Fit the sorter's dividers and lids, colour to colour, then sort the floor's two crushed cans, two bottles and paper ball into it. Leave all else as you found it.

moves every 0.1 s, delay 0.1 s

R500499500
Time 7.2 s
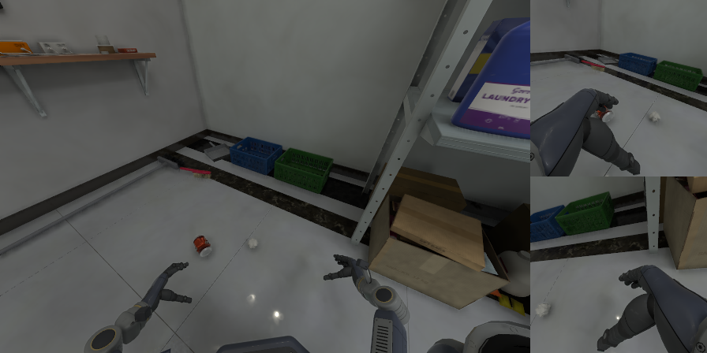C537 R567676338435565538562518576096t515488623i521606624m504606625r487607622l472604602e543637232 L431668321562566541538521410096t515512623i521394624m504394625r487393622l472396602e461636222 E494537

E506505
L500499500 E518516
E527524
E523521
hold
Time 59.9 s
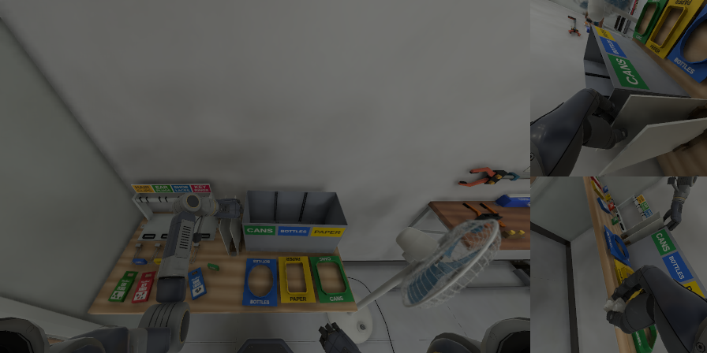C542 R553701269500590544422473556014t516527625i521555626m504557626r487551623l472551609e535615192 L467656363500586551400500500001t515461625i521445626m504446626r487445622l472442609e443632268 E500542

Lt502479491i499508496m501504497r500504499
Lt504466482i498514492m501507495r501505498
Lt506461478i499518491m501510495r501507497
Lm500510495r502508496
hold
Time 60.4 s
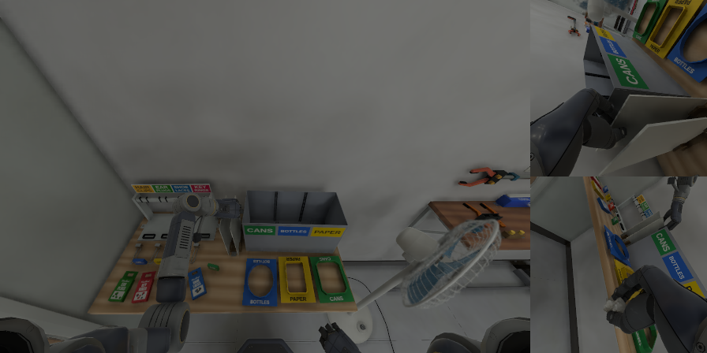C542 R553701269500590544422473556014t516527625i521555626m504557626r487551623l472551609e535615192 L467656363500586551400500500000t515459624i519447624m504447625r487447623l472449609e443632268 E500542

hold
L500495499
L500485499500500500500r501507497
L501473499
L501461499
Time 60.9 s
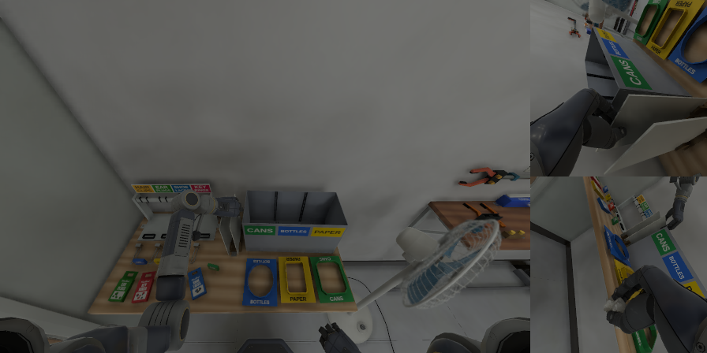C542 R553701269500590544422473556014t516527625i521555626m504557626r487551623l472551609e535615192 L467652363500586551400500501000t514459624i518447624m503447625r488447622l472449609e443632269 E500542

L501453499500500500500t506464480
L501449499500502500500t505465480i502522489
L501448499499503500500t503467481i502525488r500501499
L500447499499503500500
L499447499500504500500i499524488
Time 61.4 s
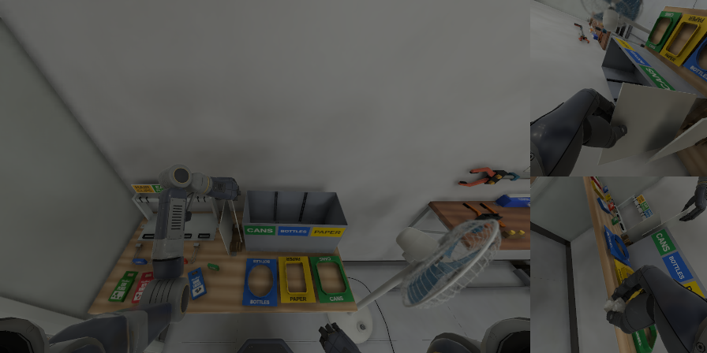C542 R553701269500590544422473556014t516527625i521555626m504557626r487551623l472551609e535615192 L467626363501586551400499504000t517457624i521444626m503448625r488451621l472449609e441626280 E500542

L500447499500504500500i498523489
L501448499500503500500
L505449499500503500500
L513454500500504500500e491470526
L530469501499504500500e491476519
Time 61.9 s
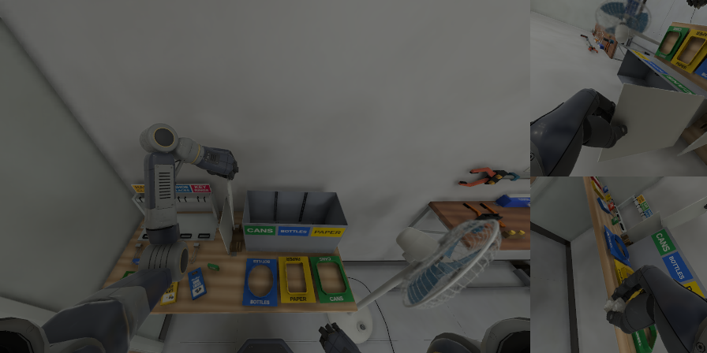C542 R553701269500590544422473556014t516527625i521555626m504557626r487551623l472551609e535615192 L469597363505586551401499511000t517457624i522444626m503447625r488450621l472449609e439613297 E500542

L543485502500504500500t500467481e504485512
L550495501500504499500
L553500501500503499500
L553502501500503500500
L552502501500504500500
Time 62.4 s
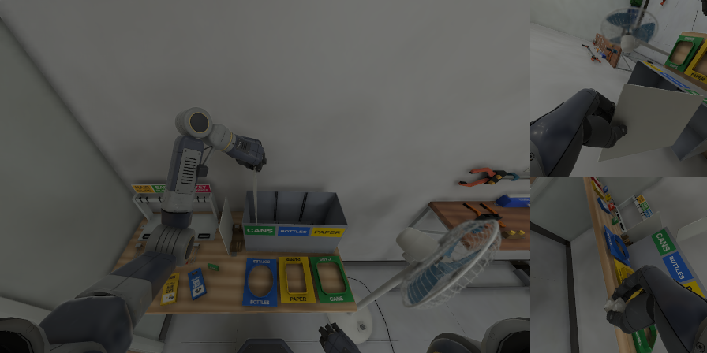C542 R553701269500590544422473556014t516527625i521555626m504557626r487551623l472551609e534615192 L497592365509587549402499518000t517457624i522444626m503447625r488450621l472449609e445604304 E500542

L550502502500504500500
L550502502501503500500
L551502501501503499500
L550501501500503499500t499467482m502510495
L545501501500503500500
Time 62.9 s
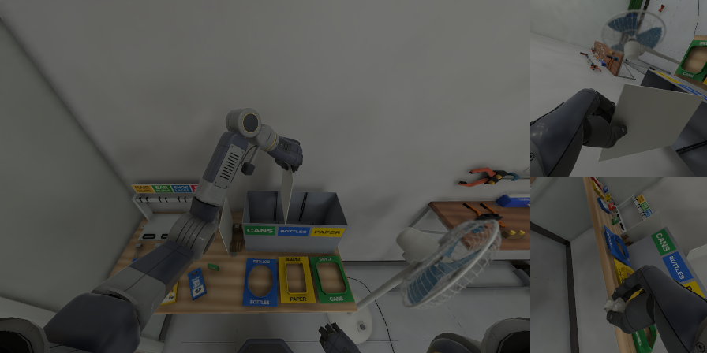C542 R553701269500590544422473556014t516527625i521555626m504557626r487551623l472551609e534615192 L523594366512587548403500524000t517457624i522444626m503447625r488450621l472449609e456599307 E500542

L539501501501503500500
L531501500501502499500
L524500500500502499500
L518499500
L514499499
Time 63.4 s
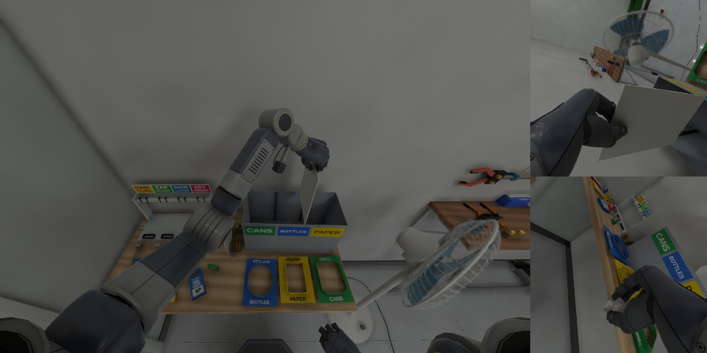C542 R553701269500590544422473556014t516527625i521555626m504557626r487551623l472551609e534615192 L542595367513587547404499528000t517457624i522445626m506447625r488450621l472449609e467592308 E500542

L511500499501501499500
L509500499
L507499499500501500500t498467481
L504499499
L502499499
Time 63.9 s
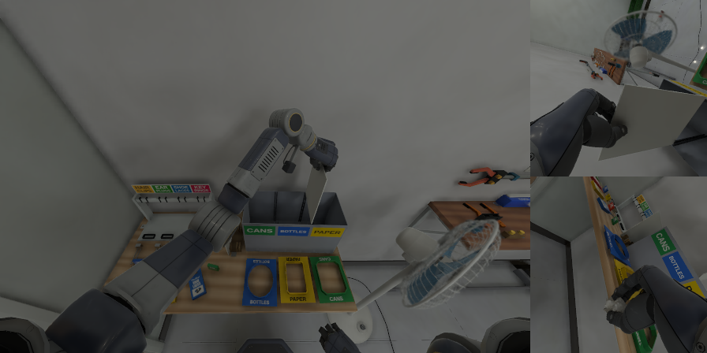C542 R553701269500590544422473556014t516527625i521555626m504557626r487551623l472551609e534615192 L548595368514587547405500530000t517457624i522445626m506447625r488450621l472449609e471590308 E500542

hold
hold
hold
hold
L498499498
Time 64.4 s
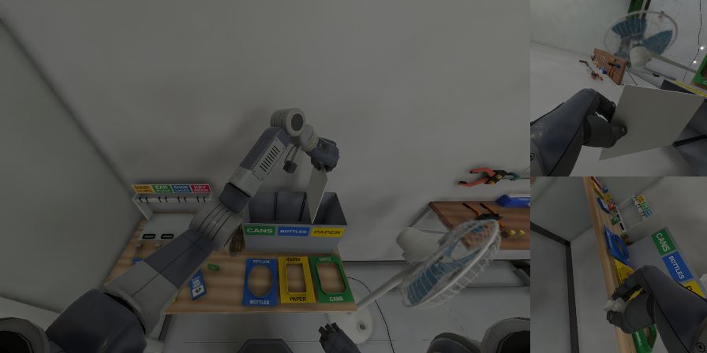C542 R553701269500590544422473556014t516527625i521555626m504557626r487551623l472551609e534615192 L548595368514587547405500530000t517457624i522445626m506447625r488450621l472449609e472589308 E500542

L497499498
hold
hold
Lt497467481m499510494
hold
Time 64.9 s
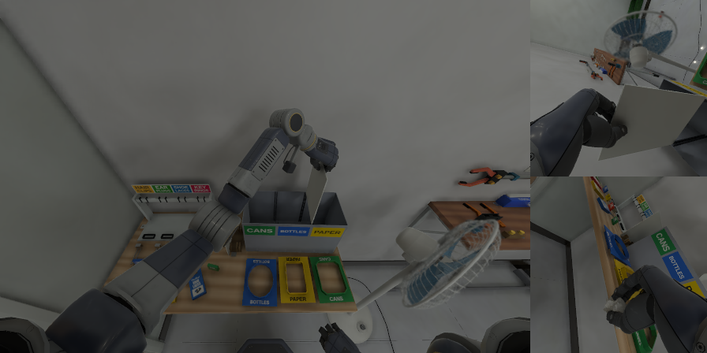C542 R553701269500590544422473556014t516527625i521555626m504557626r487551623l472551609e534615192 L548595368515587547405500530000t517457624i522445626m506447625r488450621l472449609e471589308 E500542

hold
L498500500501499498500
L498502502502498497500
L498504502502498498500
L498505500
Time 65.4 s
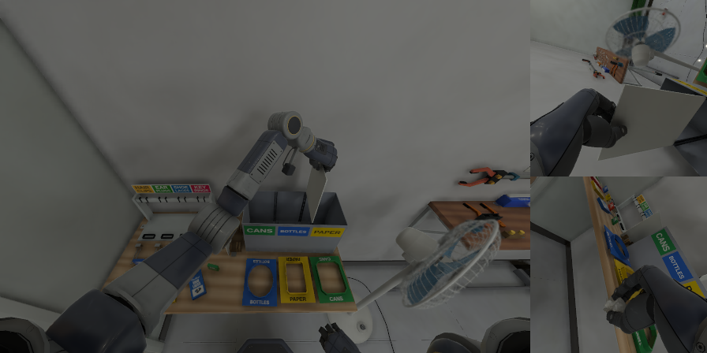C542 R553701269500590544422473556014t516527625i521555626m504557626r487551623l472551609e534615192 L547596368516586549404502528000t516457624i522444626m504447625r488450621l472449609e471591307 E500542

L498505499
L499504499
L499505498t497468481i497523488
L499505498
hold
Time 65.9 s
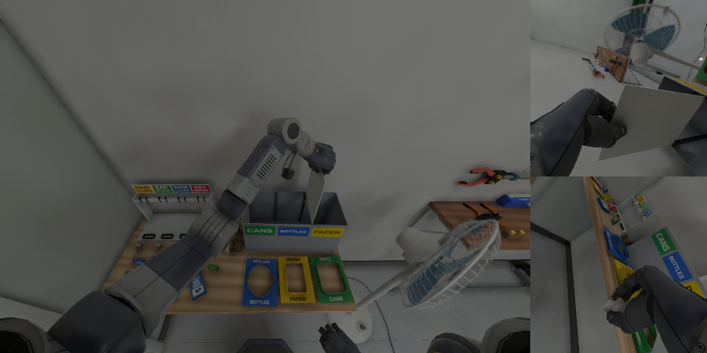C542 R553701269500590544422473556014t516527625i521555626m504557626r487551623l472551609e534615192 L547600369516585549404502528000t516457624i522445625m504447625r488450621l472449609e470594306 E500542

hold
hold
L499506499
L499514499t497468482i498523488
L499523498
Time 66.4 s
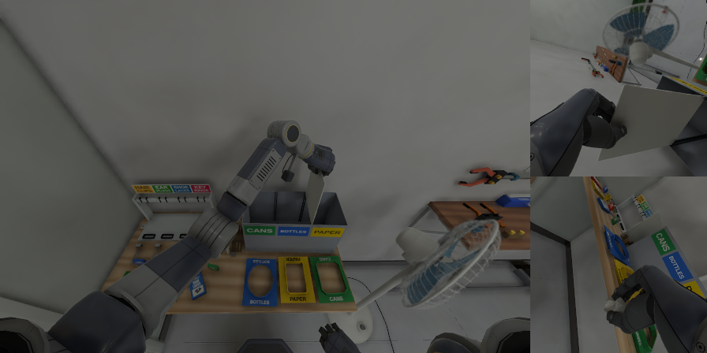C542 R553701269500590544422473556014t516527625i521555626m504557626r487551623l472551609e534615192 L547602369516586549404502528000t516457624i521445625m504447625r488450621l472449609e470595306 E500542

L499529498
L499536499
L499540499
L499542498
L499542498500500500500
